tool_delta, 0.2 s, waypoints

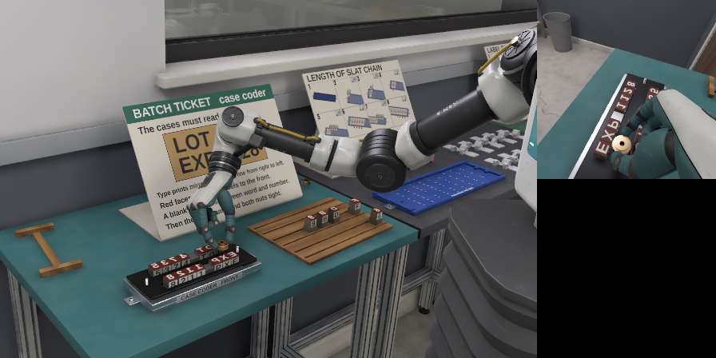R -67 573 1056, 30 89 -35, -76 0 -65, 11, tips 15 28 124, 15 64 125, 7 44 66, -10 41 58, -22 41 52. Base. Camera 637, 2 38 92, 100 -5 0

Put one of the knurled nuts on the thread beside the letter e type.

R496494498497496504489t500507498i501493498m500500501r500500500l500500501 B500500500
